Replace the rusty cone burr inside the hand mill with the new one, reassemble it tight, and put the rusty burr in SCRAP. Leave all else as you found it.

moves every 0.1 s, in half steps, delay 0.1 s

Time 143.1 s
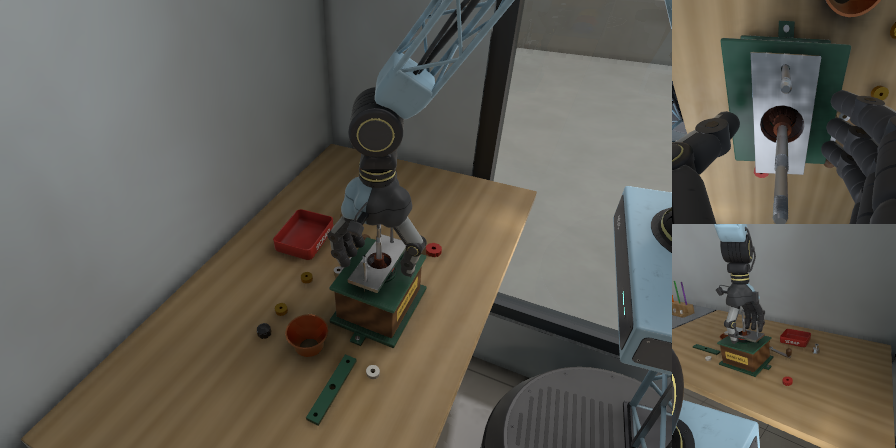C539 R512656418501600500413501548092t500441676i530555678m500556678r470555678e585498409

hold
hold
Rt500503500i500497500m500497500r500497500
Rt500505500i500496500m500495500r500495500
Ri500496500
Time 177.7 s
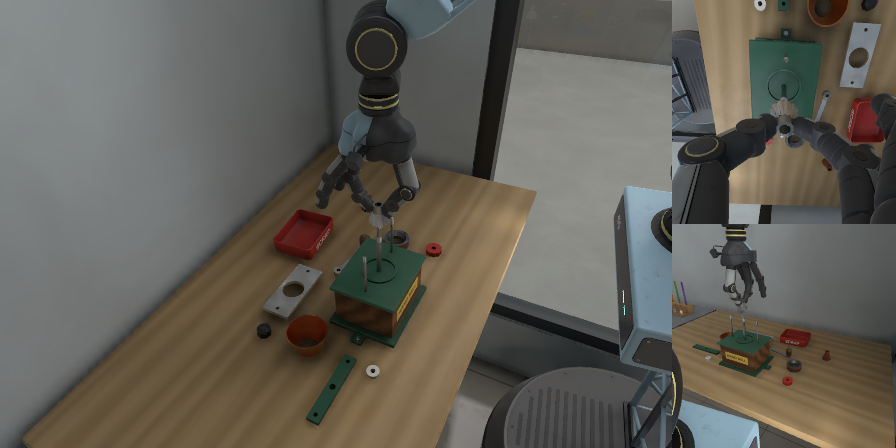C539 R512625418500600500412500548012t500482676i530595676m500517678r470594676e606490404

R500512500
R500508500
R500502500501500501500
hold
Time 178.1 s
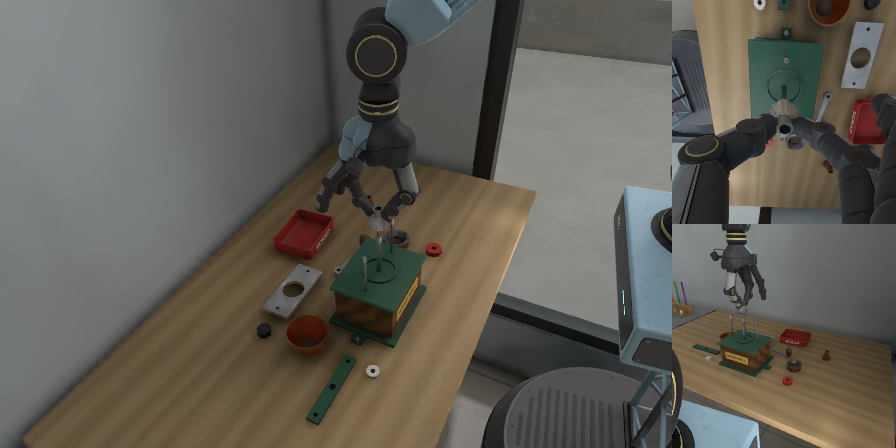C539 R512627418500600500412500548012t500482676i530595676m500517678r470594676e605490404

hold
hold
R500518500
R501536499
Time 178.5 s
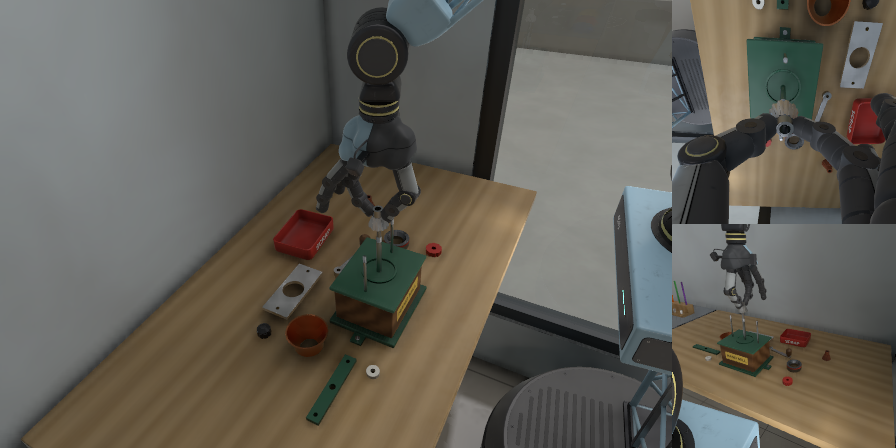C539 R512627418499600500412499548012t500482676i530595676m500517678r470594676e605490404

R501542499
R500534500
R501536501
R500548500
